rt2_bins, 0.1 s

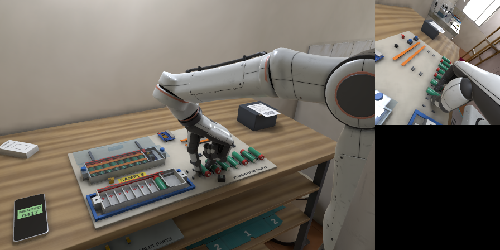R 495 136 850, -1 5 -100, 27 -96 -5, 1, tips 21 50 176, 23 83 177, 9 62 94, -14 58 83, -31 58 75. Base. Camera -213 385 1360, 86 -23 -45, -24 -97 4

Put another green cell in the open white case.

0 128 128 132 128 128 128 255 128 128 128 128 128 128 128 128 128 128 128 128 128 128 128 128 128 128
